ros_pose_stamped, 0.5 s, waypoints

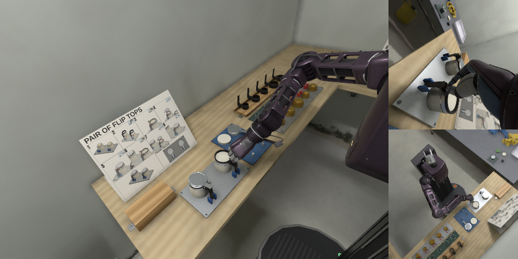R 421 54 903, 43 1 -90, 8 100 5, 0, tips 13 32 104, 14 47 105, 5 37 60, -8 34 53, -18 33 48. Base. Camera 150 488 1512, 56 -51 -65, -74 -66 -12
pose: {position: {x: 0.4209, y: 0.0544, z: 0.9026}, orientation: {x: 0.046, y: 0.975, z: 0.017, w: 0.219}}
gripper: {position: 0.0000}
thumb: {thumb_x: 0.0126, thumb_y: 0.0320, thumb_z: 0.1042}
index: {index_x: 0.0135, index_y: 0.0469, index_z: 0.1052}
middle: {middle_x: 0.0055, middle_y: 0.0366, middle_z: 0.0598}
ring: {ring_x: -0.0082, ring_y: 0.0341, ring_z: 0.0532}
little: {little_x: -0.0182, little_y: 0.0328, little_z: 0.0482}
base: {forward: 0.0000, left: 0.0000, turn_left: 0.000}

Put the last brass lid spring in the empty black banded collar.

pose: {position: {x: 0.4230, y: 0.0547, z: 0.8996}, orientation: {x: 0.046, y: 0.974, z: 0.017, w: 0.219}}
thumb: {thumb_x: 0.0127, thumb_y: 0.0347, thumb_z: 0.1035}
index: {index_x: 0.0134, index_y: 0.0442, index_z: 0.1044}
middle: {middle_x: 0.0055, middle_y: 0.0366, middle_z: 0.0597}
ring: {ring_x: -0.0082, ring_y: 0.0342, ring_z: 0.0539}
little: {little_x: -0.0180, little_y: 0.0328, little_z: 0.0481}
base: {forward: 0.0000, left: 0.0002, turn_left: 0.000}
